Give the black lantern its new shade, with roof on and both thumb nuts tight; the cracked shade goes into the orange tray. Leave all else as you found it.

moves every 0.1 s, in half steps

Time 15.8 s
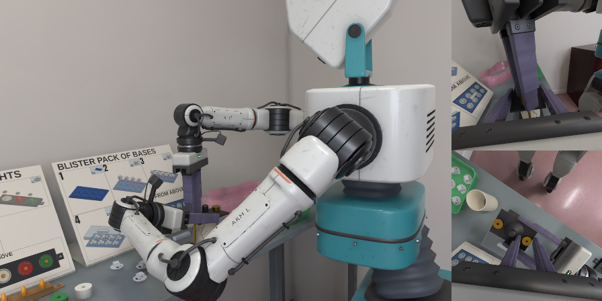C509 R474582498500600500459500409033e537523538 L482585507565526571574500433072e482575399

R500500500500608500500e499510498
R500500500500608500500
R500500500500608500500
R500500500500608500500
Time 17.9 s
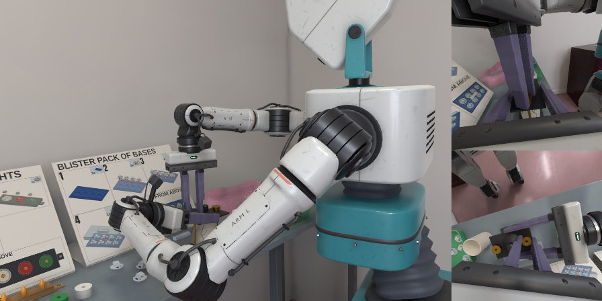C509 R474582498500600500408500461024e537524538 L482585507565526571574500433072e482575399

R500500500500390500500
R500500500500388500500
R500500500500388500500
R500500500500390500500
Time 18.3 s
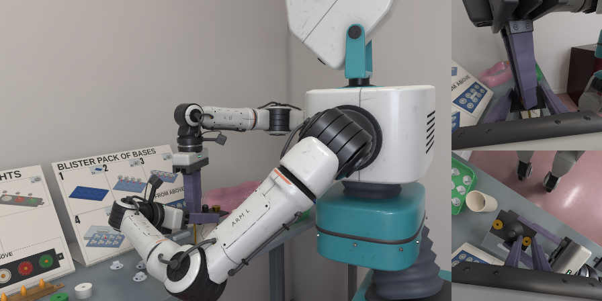C509 R474582498500600500476500403024e537523539 L482585507565526571574500433072e482575399

R500500500500390500500
R500500500500390500500
R500500500500390500500
R500500500500390500500
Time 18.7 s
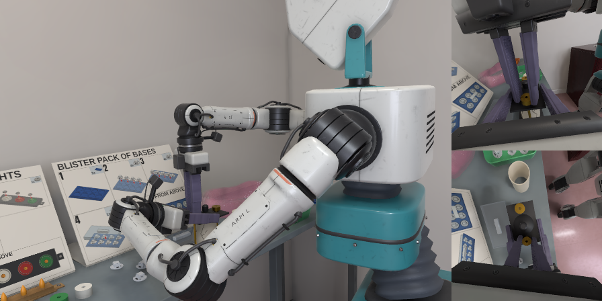C509 R474582498500600500555500417024e537523539 L482585507565526571574500433072e482575399

R500500500500390500500
R500500500500390500500
R500500500500388500500
R500500500500388500500
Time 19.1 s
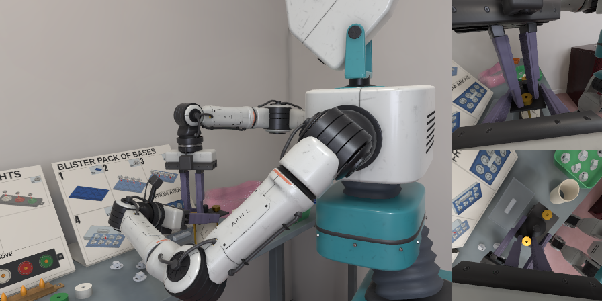C509 R474582498500600500599500485024e537522539 L482585507565526571574500433072e482575399

R500500500500390500500
R500500500500390500500
R500500500500390500500
R500500500500390500500
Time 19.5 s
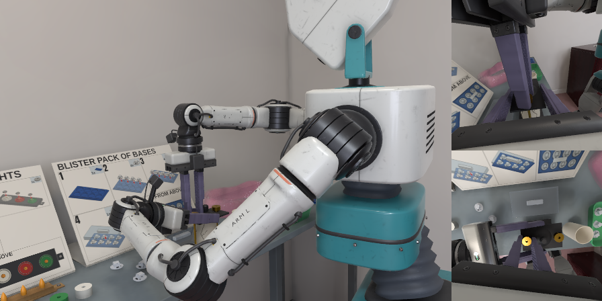C509 R474582498500600500584500554024e537521538 L482585507565526571574500433072e482575399

R500500500500390500500
R500500500500388500500
R500500500500388500500
R500500500500390500500
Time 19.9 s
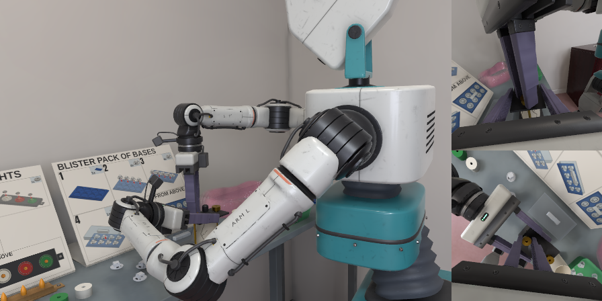C509 R474582498500600500506500600024e537521538 L482585507565526571574500433072e482575399

R500500500500398500510
R500500500500436500509
R500500500500476500500
hold
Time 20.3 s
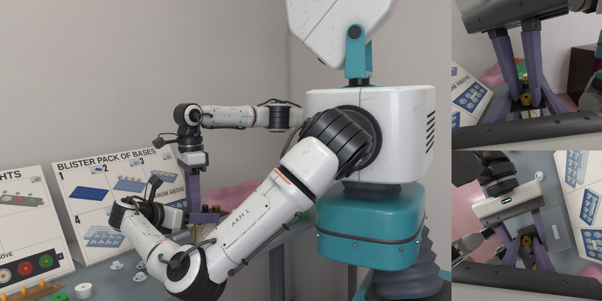C509 R474582498500600500467500594033e537521538 L482585507565526571574500433072e482575399

hold
hold
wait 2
R500500500500546500500
R500500500500590500500
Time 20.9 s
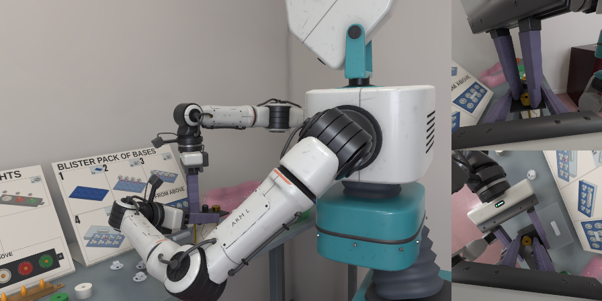C509 R474582498500600500480500598033e537521538 L482585507565526571574500433072e482575399

R500500500500606500500
R500500500500606500500e500508500
R500500500500606500500
R500500500500608500500
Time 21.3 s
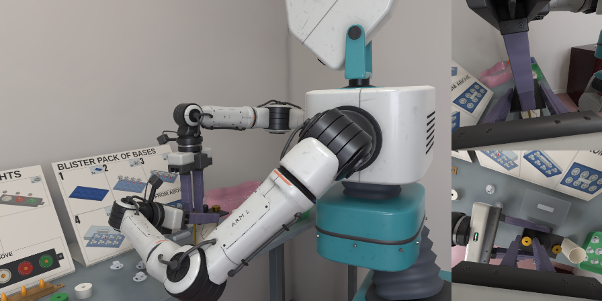C509 R474582498500600500564500577033e536522538 L482585507565526571574500433072e482575399

R500500500500608500500
R500500500500606500500
R500500500500606500500
R500500500500608500500
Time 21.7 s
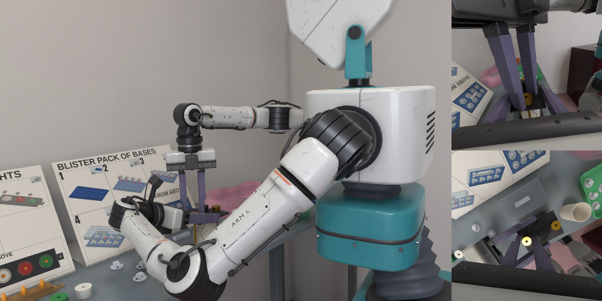C509 R474582498500600500600500507033e536522538 L482585507565526571574500433072e482575399

R500500500501608502500
R500500500501606502500
R500500500498606501500
R500500500498608501500
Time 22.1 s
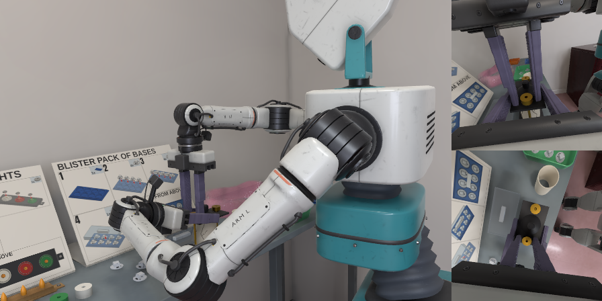C509 R474582498500600500574500433033e537522538 L482585507565526571574500433072e482575399

R500502500500608500500
R500502500500606500500e497508499
R500500500500606500500
R500500500500608500500
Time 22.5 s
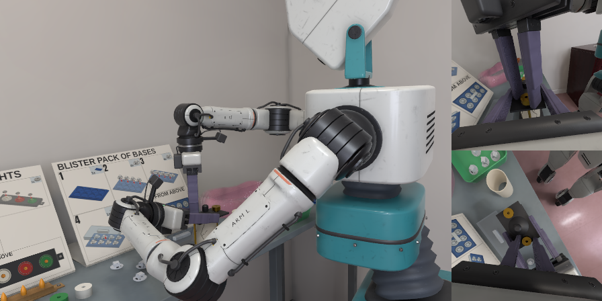C509 R474582498500600500503500400033e537523538 L482585507565526571574500433072e482575399

R500500500500608500500
R500500500500606500500
R500500500500606500500
R500500500500606500500
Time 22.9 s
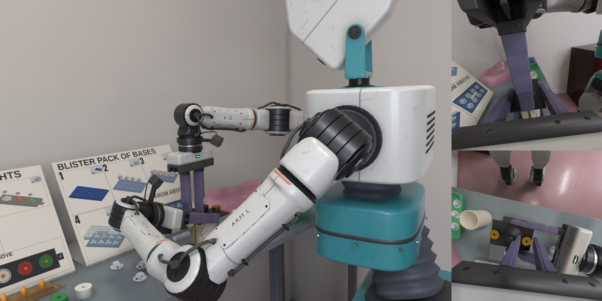C509 R474582498500600500430500429033e537523538 L482585507565526571574500433072e482575399

R500500500500608500500
R500500500500608500500
R500500500500606500500e498510496
R500500500500600500500
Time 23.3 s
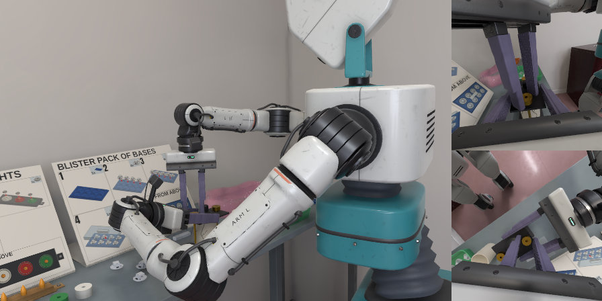C509 R474582498500600500400500501033e537524538 L482585507565526571574500433072e482575399

R500500500500562500500
R500500500500522500500
R500500500
R500500500500500500477
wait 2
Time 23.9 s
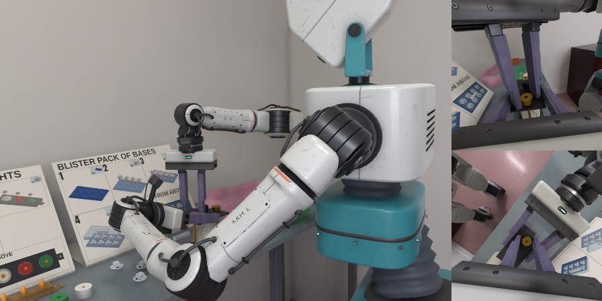C509 R474582498499600500402499519033e537525538 L482585507565526571574500433072e482575399

hold
hold
hold
R500500500500492500500
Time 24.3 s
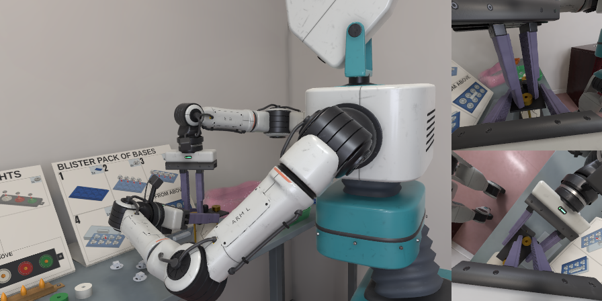C509 R474582498499600500402499519024e537525538 L482585507565526571574500433072e482575399

R500500500500454500500
R500500500500414500500
R500500500500396500500
R500500500502392499500
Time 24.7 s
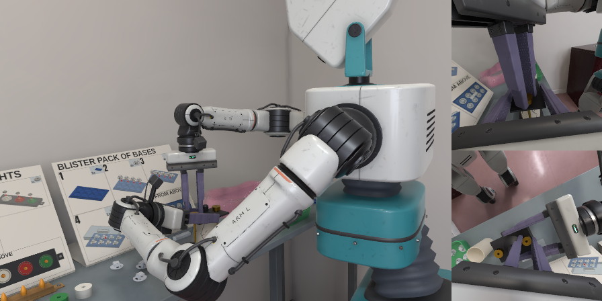C509 R474582498500600500403500476024e537524538 L482585507565526571574500433072e482575399

R500500500502392499500
R500500500500392500500
R500500500500390500500
R500500500500390500500
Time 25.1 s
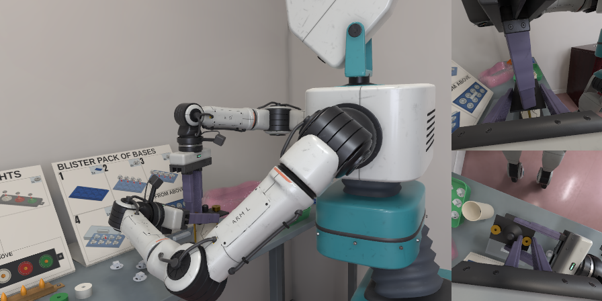C509 R474582498500600500460500408024e537523538 L482585507565526571574500433072e482575399

R500500500500392500500
R500500500500392500500
R500500500500392500500
R500500500500392500500
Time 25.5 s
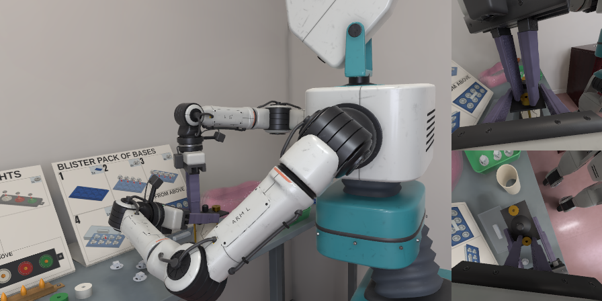C509 R474582498500600500539500408024e537522539 L482585507565526571574500433072e482575399

R499500498500390500500
R499500498500390500500
R499500498500392500500
R499500498500392500500
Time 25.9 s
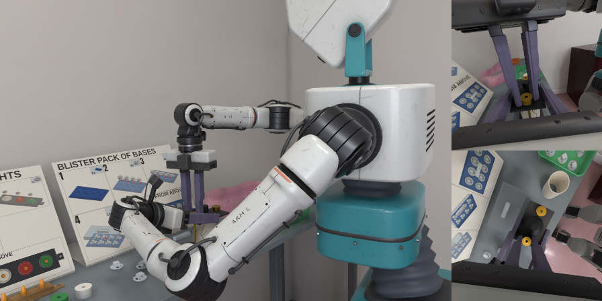C509 R474582498500600500594500465024e537522539 L482585507565526571574500433072e482575399

R499500498500392500500
R499500498500392500500
R499500498500390500500
R500500500500390500500
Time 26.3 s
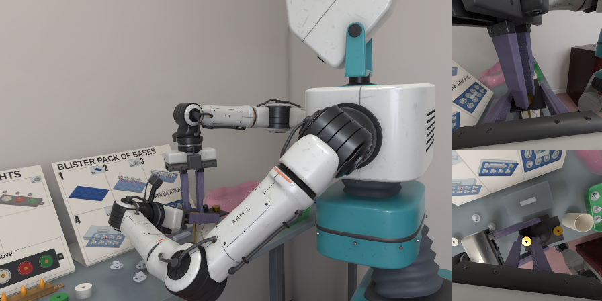C509 R474582498500600500594500535024e537521538 L482585507565526571574500433072e482575399

R500500500500392500500
R500500500500392500500
R502500499500392500500e500506500
R502500499500392500500
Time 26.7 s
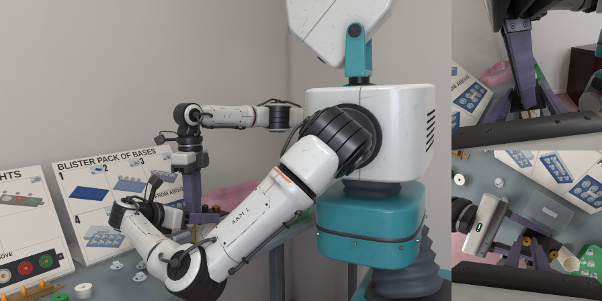C509 R474581498500600500529500596024e537521538 L482585507565526571574500433072e482575399

R500500500500390500500
R500500500500398500510
R500500500500438500509
R500500500500478500500
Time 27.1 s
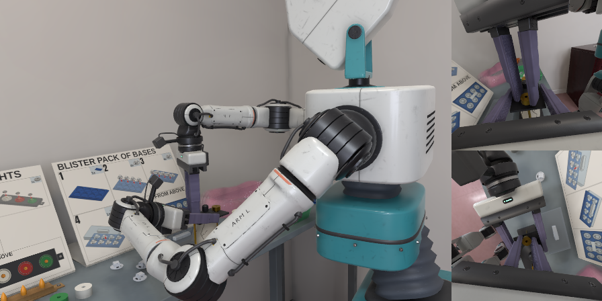C509 R474581498500600500463500593024e537521538 L482585507565526571574500433072e482575399

hold
hold
hold
hold
hold
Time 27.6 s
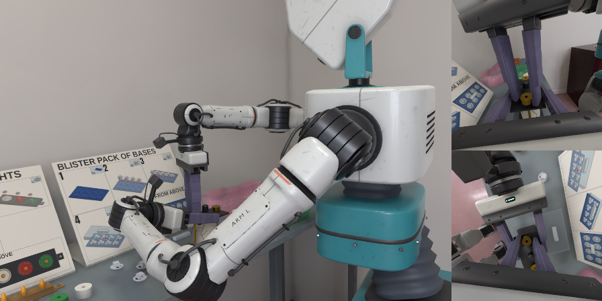C509 R474581498500600500461500592033e537521538 L482585507565526571574500433072e482575399

R500500500500546500500
R500500500500592500500
R500500500500608500500
R500500500500608500500
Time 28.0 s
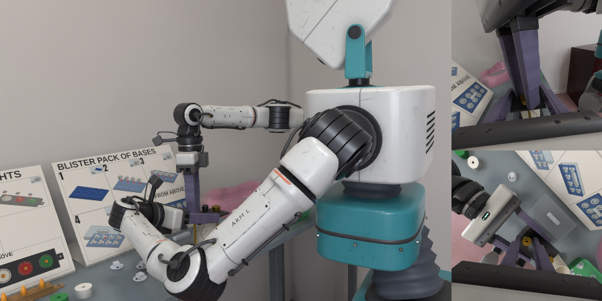C509 R474581498500600500524500597033e537521538 L482585507565526571574500433072e482575399

R500500500500608500500
R500500500500610500500
R500500500500610500500
R500500500500608500500
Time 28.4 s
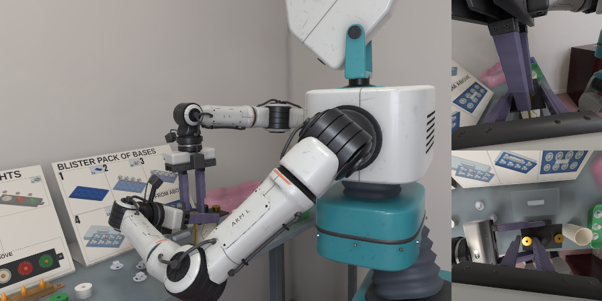C509 R474581498500600500587500549033e536521538 L482585507565526571574500433072e482575399

R500500500500608500500
R500500500500610500500
R500500500500610500500e501510502
R500500500501610502500
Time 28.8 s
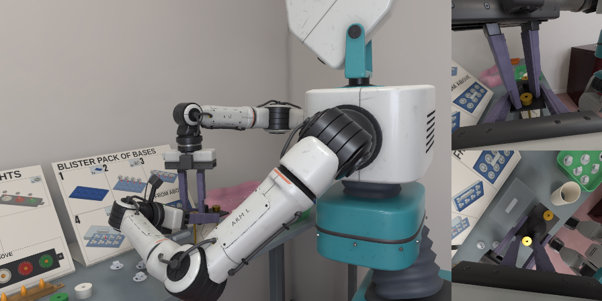C509 R474581498500600500595500469033e536522538 L482585507565526571574500433072e482575399

R500502500501608502500
R500502500500608500500
R500500500498610501500
R500500500500610500500
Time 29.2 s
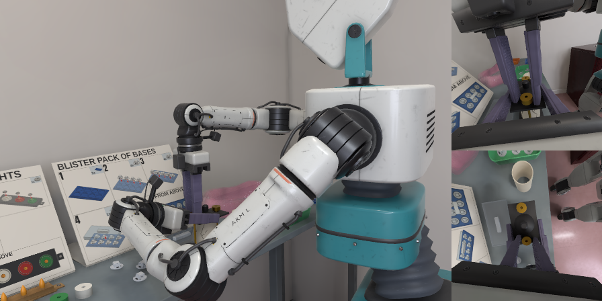C509 R474582498500600500542500409033e536523538 L482585507565526571574500433072e482575399

R501500502500610500500
R500500500500608500500
R500500500500608500500
R500500500500610500500
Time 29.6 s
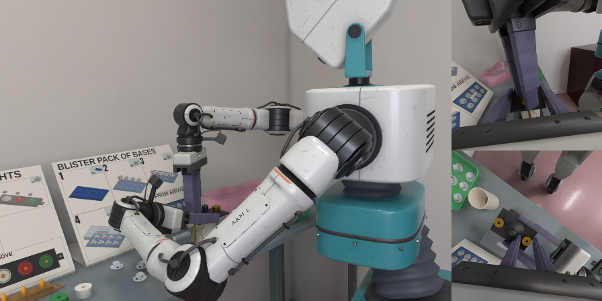C509 R474582498500600500472500404033e536523538 L482585507565526571574500433072e482575399

R500500500500610500500
R500500500500608500500
R500500500500608500500
R500500500500610500500
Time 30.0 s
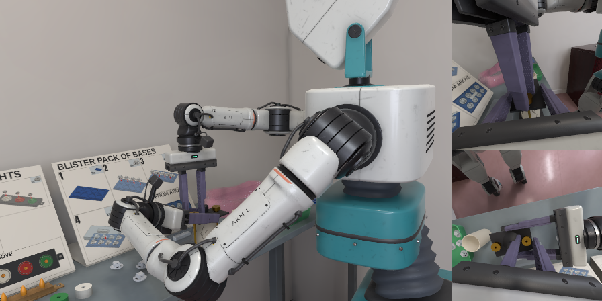C509 R474581498500600500411500455033e537523538 L482585507565526571574500433072e482575399

R500500500500610500500
R500500500500610500500
R500500500500610500500
R500500500500602500500e498512496
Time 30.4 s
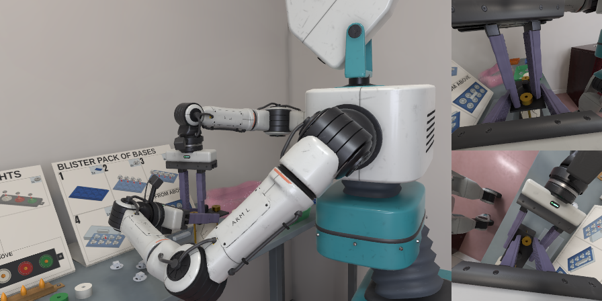C509 R474581498499600500410499544033e537524538 L482585507565526571574500433072e482575399

R500500500500562500500
R500500500499522498500
hold
R500500500500500500477
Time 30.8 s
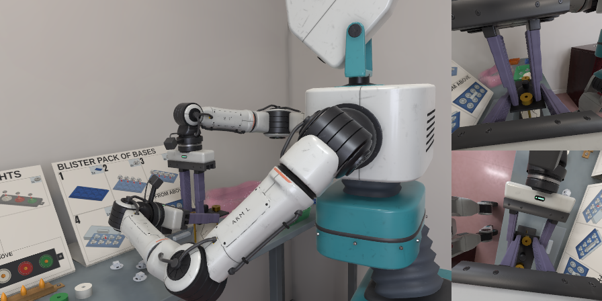C509 R474581498500600500420500560033e536525538 L482585507565526571574500433072e482575399

hold
hold
hold
R500500500
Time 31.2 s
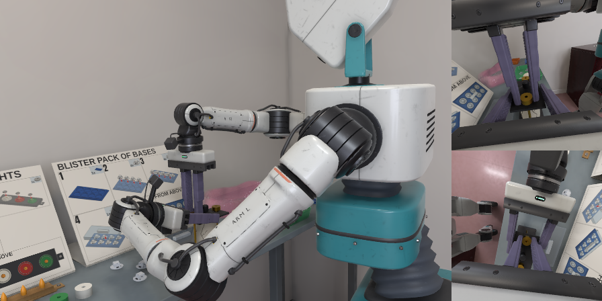C509 R474581498500600500420500560024e536525538 L482585507565526571574500433072e482575399

hold
R500500500500492500500
R500500500500454500500
R500500500500412500500
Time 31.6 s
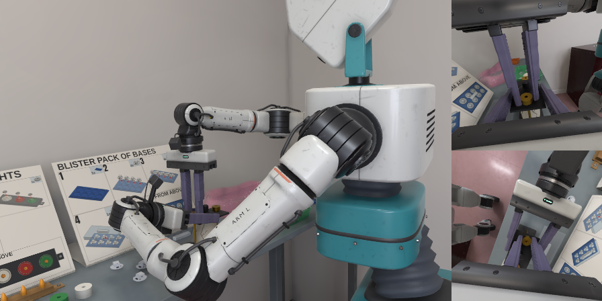C509 R474581498500600500408500540024e536525538 L482585507565526571574500433072e482575399

R500500500500394500500
R500500500500390500500
R500500500500390500500
R500500500500390500500
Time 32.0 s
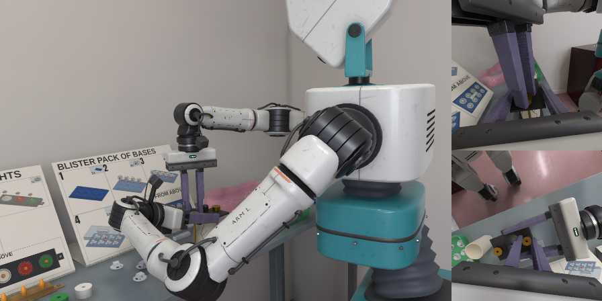C509 R474581498500600500409500460024e536524538 L482585507565526571574500433072e482575399

R500500500500390500500
R500500500500390500500
R500500500500388500500
R500500500500388500500
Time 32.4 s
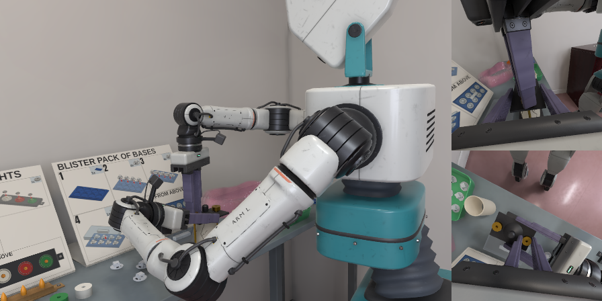C509 R474581498500600500459500409024e536523538 L482585507565526571574500433072e482575399

R500500500500390500500
R500500500500390500500
R500500500500390500500
R500500500500390500500
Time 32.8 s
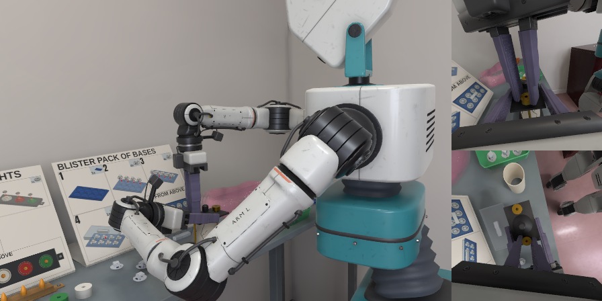C509 R474581498500600500548500412024e536522538 L482585507565526571574500433072e482575399

R500500500500390500500
R500500500500388500500
R500500500500388500500
R500500500500390500500
